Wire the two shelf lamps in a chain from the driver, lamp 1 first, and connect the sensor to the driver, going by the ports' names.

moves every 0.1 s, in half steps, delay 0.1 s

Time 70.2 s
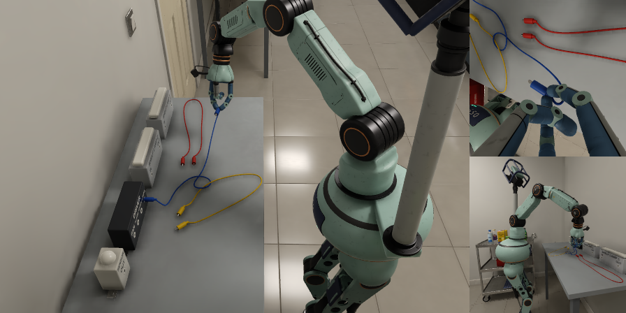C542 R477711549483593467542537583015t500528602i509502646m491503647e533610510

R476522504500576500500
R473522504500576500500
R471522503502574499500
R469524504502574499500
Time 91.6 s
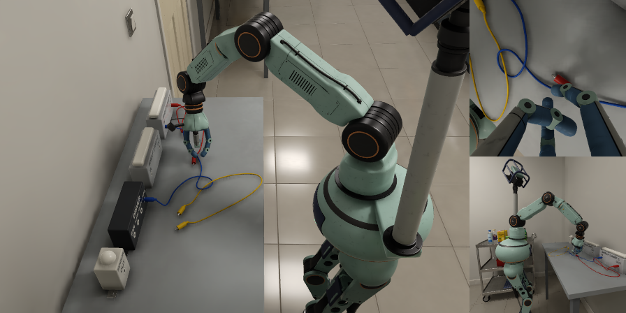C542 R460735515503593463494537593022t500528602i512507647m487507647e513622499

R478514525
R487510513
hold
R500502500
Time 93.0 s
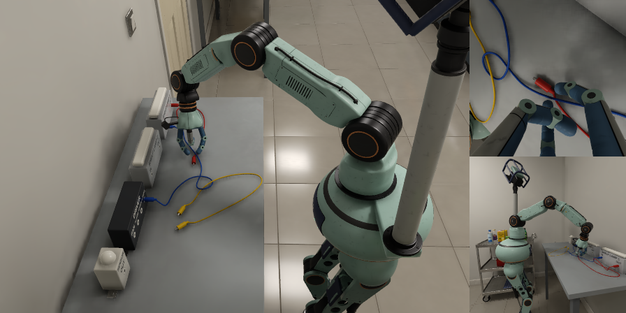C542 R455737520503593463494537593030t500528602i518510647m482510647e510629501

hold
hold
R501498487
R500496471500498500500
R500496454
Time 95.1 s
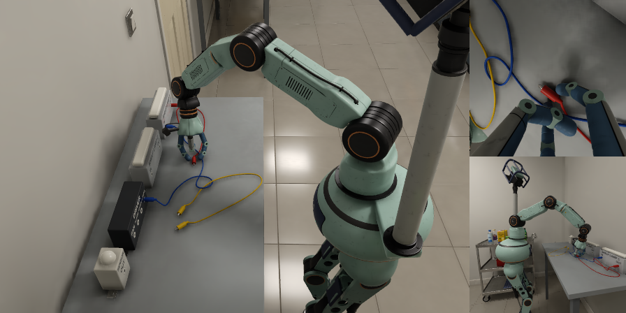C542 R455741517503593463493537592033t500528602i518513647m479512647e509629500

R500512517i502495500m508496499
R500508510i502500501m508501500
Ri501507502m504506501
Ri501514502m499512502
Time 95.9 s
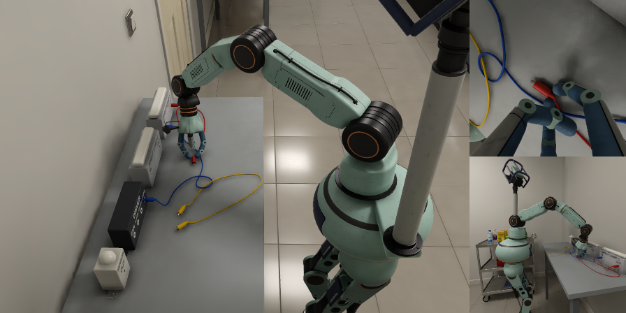C542 R455741520503593463493537593021t500528602i513506646m490507645e509631501

Ri490498496
Ri491502498m511497496
Rm510498496
hold
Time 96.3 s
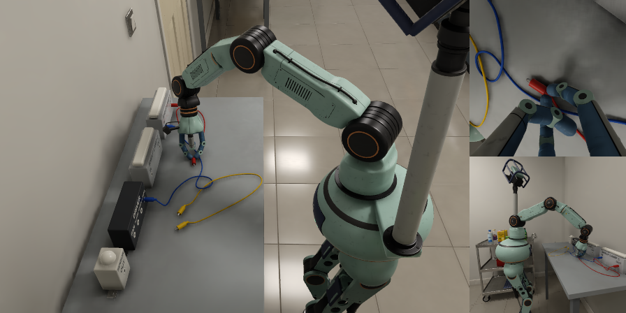C542 R455742520503593463493537592014t500528603i511501646m493501645e509632502

R500502500
hold
hold
R499478496
R499456491500504500500
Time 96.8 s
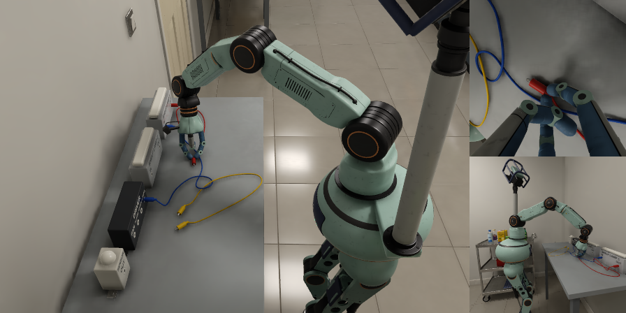C542 R455742520503593463493537592015t500528602i511501646m493502646e509632502

R499448484501520497500
R501458477501538494500
R502466467500556493500
R501476458498568489500i490500497m510496495
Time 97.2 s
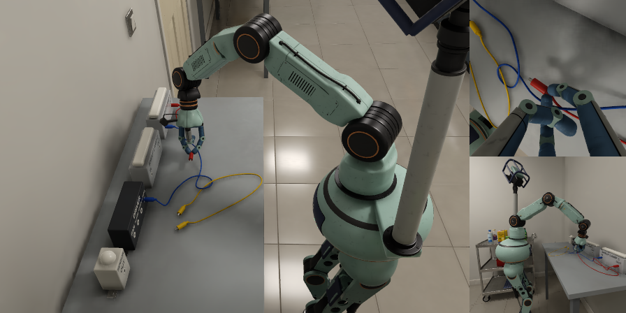C542 R455732516498593463513537592015t500528602i511502647m493502646e512623498

R499486457496576488500i490498496m510495495
R499496457496576491500i490497496
R499500457494574492500
R499502460493576490500m510498495
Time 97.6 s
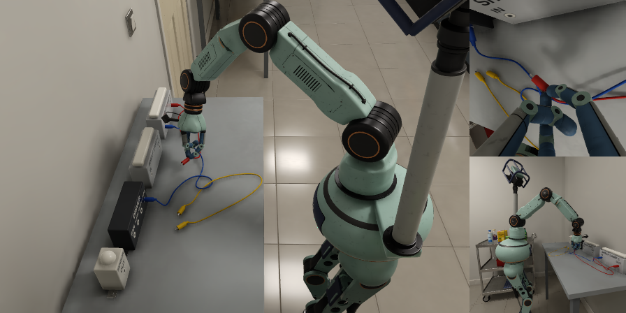C542 R454729506484593466562536569012t500528603i508502646m495499645e516612493

R494506460492576491500i491499497
R489508459491574494500
R483508461492574496500
R474508462491572497500
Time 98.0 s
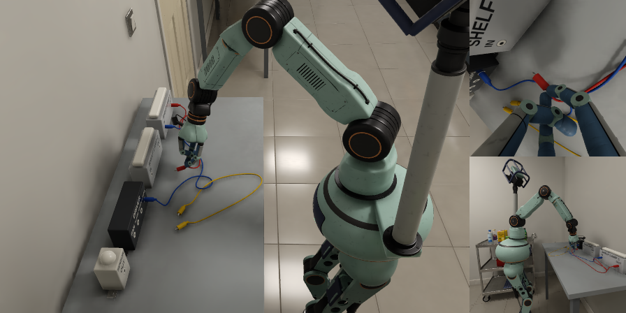C542 R452730497471592473591535522011t500528602i507502647m496498645e518606487

R467510469492562498500
R461512478494546499500
R452512487497526499500
R451510492
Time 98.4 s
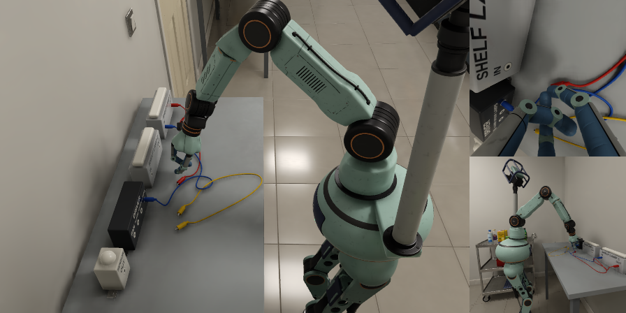C542 R443733491463591482592534480010t500528603i507503647m498497644e514607480

R469506497
R490502500
hold
hold
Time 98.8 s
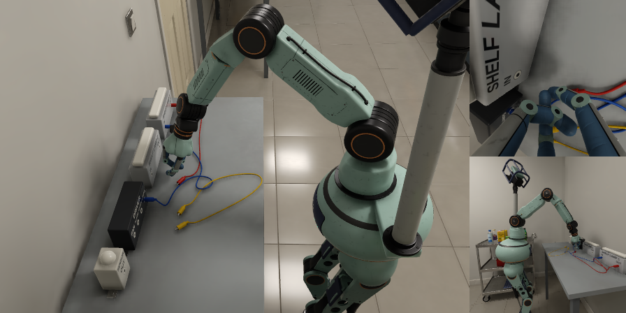C542 R439734491463591482592534480011t500528602i506505647m501495642e512609480

hold
hold
R522484504
R542470508500498500500
R542468508503486501500
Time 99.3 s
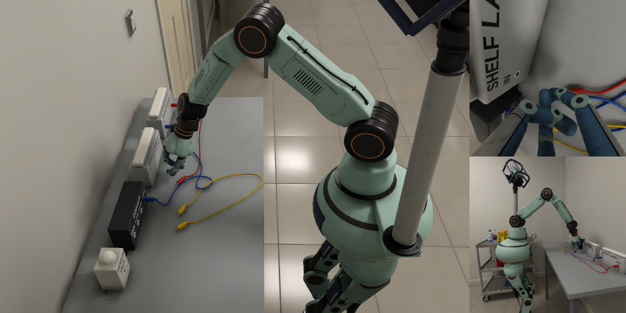C542 R440733491462591482592534480012t500528602i504506647m503494640e513607480

R532476507507470500500
R526480509511454502500
R522480511514444503500
R520482515515440504500
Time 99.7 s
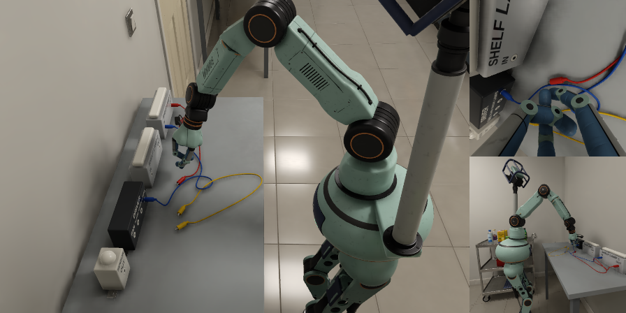C542 R449726493466592479593536507012t500528602i504506647m503494640e520601481

R519484516515436507500
R516498516513438508500
R509512516511442509500
R501526509508452509500
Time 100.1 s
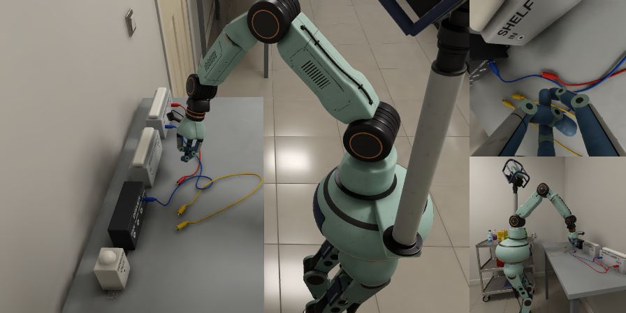C542 R453724497472593475577537551012t500528602i504506647m503494640e520602484

R499532503506466505500
R496536498504482502500
R497534495501494502500
R498522497
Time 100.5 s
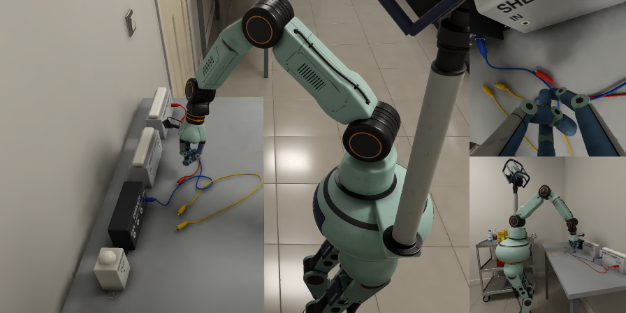C542 R452730497475593472563537568012t500528603i504506647m503494640e517606486

hold
hold
R500500500
Ri507501500m490510507
Rm486513507
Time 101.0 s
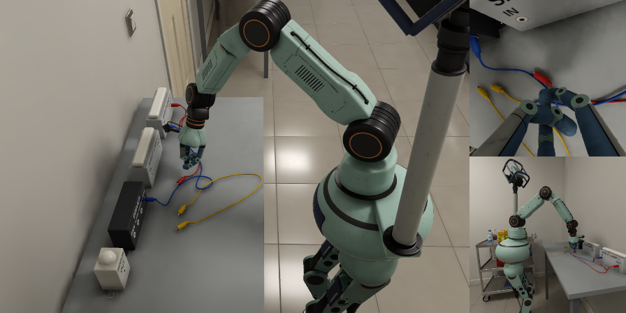C542 R452733497475593472563538568012t500528602i504506647m503494640e516608486

Rm486512506
hold
hold
hold
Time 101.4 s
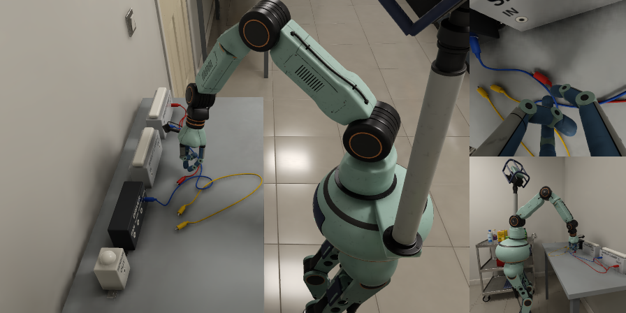C542 R452733497475593472563538568019t500528603i511507647m489506646e516608486

hold
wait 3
R490508492500496500500
R481518484500490500500
R481524484500488500500
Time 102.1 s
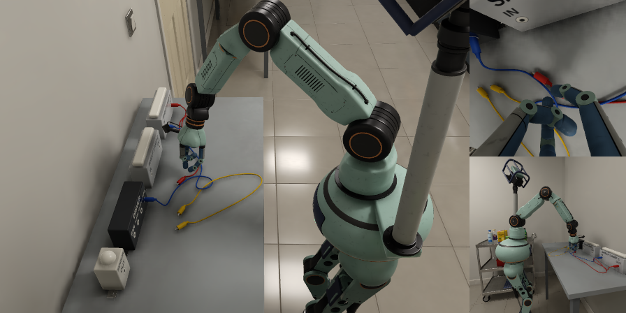C542 R451734496475593472561538570020t500528602i511507647m489506647e514610486

R488524489500490500500
R495518496
R497516499500498500500
R494510502500490500500
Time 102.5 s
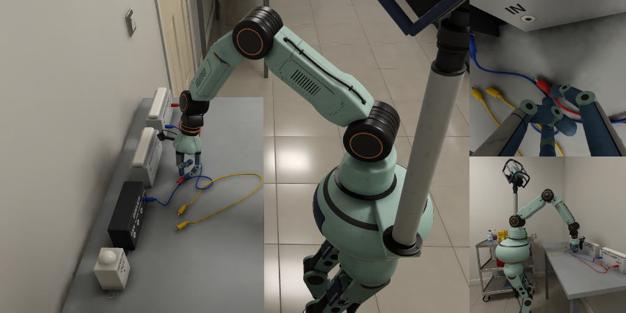C542 R449739494477593470557537573020t500528603i511507647m489506647e512613486

R491506504500484500500
R493508505500488500500
R498510504
R500508500
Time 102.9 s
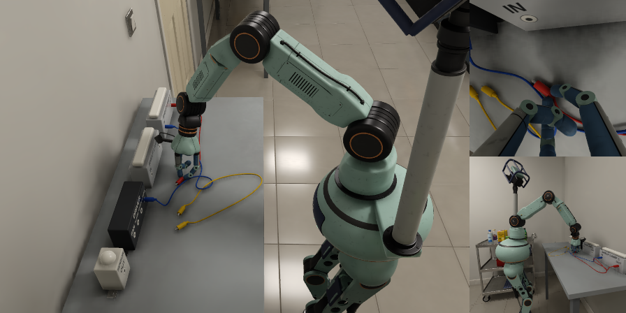C542 R447741494480593469551537578020t500528602i511507647m489506647e510616487

Ri501500500
Ri502501500m500501500
Ri503502500m499502501
R500502500i492496497m509496497
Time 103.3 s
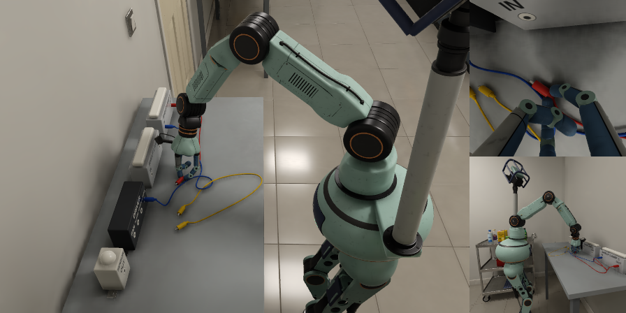C542 R447741494480593469551537578020t500528602i511506646m489506646e510617487

Ri485492493m515492493
Ri486493493
Ri488497494m512496494
Ri488500495m512499494
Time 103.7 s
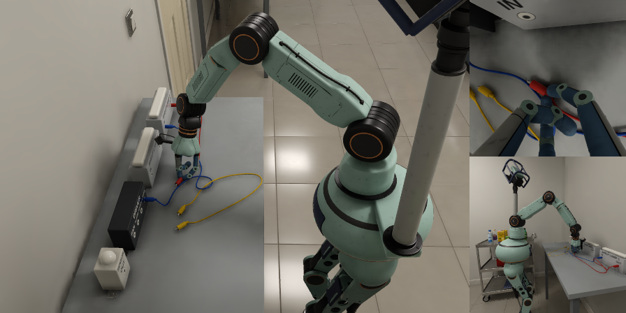C542 R447742494480593469551537578014t500528602i509501645m492501645e509617487

Ri488501495
hold
hold
Rm511498494
